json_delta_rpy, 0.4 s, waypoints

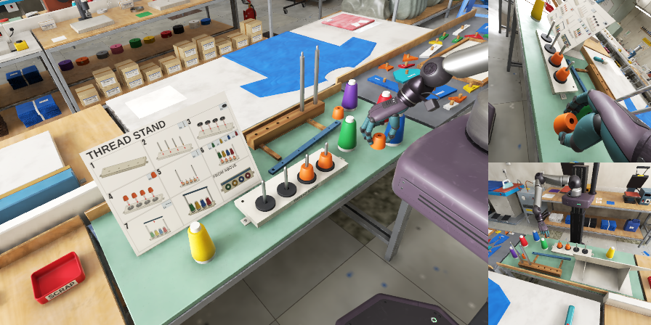R 423 -140 78, 0 0 -100, 60 80 0, 33, tips 15 20 125, 24 68 126, 7 69 125, -10 42 56, -22 42 51. Base. Camera -110 528 690, 71 -29 -64, -46 -88 -11

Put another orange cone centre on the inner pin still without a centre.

{"arm": {"position": {"x": -21.2, "y": 104.2, "z": 37.8}, "rotation": {"roll": 0.0, "pitch": 0.3, "yaw": -4.0}, "grip": 0.19, "thumb": {"thumb_x": 1.8, "thumb_y": 12.5, "thumb_z": -2.1}, "index": {"index_x": -1.1, "index_y": -7.8, "index_z": -1.7}, "middle": {"middle_x": -0.1, "middle_y": -3.9, "middle_z": -1.1}, "ring": {"ring_x": 0.0, "ring_y": 1.0, "ring_z": -0.4}, "little": {"little_x": 0.5, "little_y": -0.4, "little_z": 0.5}}, "base": {"forward": -0.4, "left": 0.9, "turn_left": 0.0}}
